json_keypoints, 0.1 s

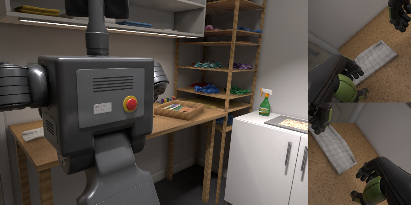R 625 -204 111, 0 1 -100, 88 47 0, 31, tips 15 24 124, 21 70 125, 4 70 125, -12 70 122, -28 72 109. L 582 -22 112, 0 0 -100, -100 1 0, 31, tips 15 -24 124, 21 -70 126, 4 -70 126, -13 -70 122, -28 -72 109. Base. Camera -570 292 453, 74 -63 -22, -64 -76 3
{"right": {"points": [625.2, -204.9, 230.8, 602.3, -216.2, 110.8, 647.6, -192.2, 110.8], "thumb": [15.0, 23.8, 124.2], "index": [20.9, 69.8, 125.2], "middle": [4.2, 70.1, 125.1], "ring": [-12.3, 70.5, 121.7], "little": [-27.8, 72.0, 109.2]}, "left": {"points": [581.7, -22.2, 232.1, 556.3, -21.8, 112.0, 607.2, -22.2, 112.1], "thumb": [15.1, -24.0, 124.2], "index": [21.1, -69.9, 125.9], "middle": [4.0, -69.9, 125.5], "ring": [-12.7, -70.1, 121.7], "little": [-27.8, -71.9, 109.5]}, "base": [0.0, 0.0, 0.000]}

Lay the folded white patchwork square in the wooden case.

{"right": {"points": [633.2, -174.4, 218.7, 610.4, -185.3, 98.6, 657.2, -164.2, 98.8], "thumb": [15.1, 23.7, 124.3], "index": [20.9, 70.1, 125.2], "middle": [4.2, 70.2, 125.0], "ring": [-12.2, 70.0, 121.7], "little": [-27.7, 72.2, 109.2]}, "left": {"points": [600.4, 10.3, 220.3, 575.8, 11.4, 100.1, 626.8, 8.1, 100.5], "thumb": [15.2, -23.7, 125.0], "index": [21.1, -69.6, 125.9], "middle": [4.0, -70.0, 125.5], "ring": [-12.7, -70.2, 121.7], "little": [-27.8, -72.1, 109.5]}, "base": [-0.1, 0.1, 0.000]}
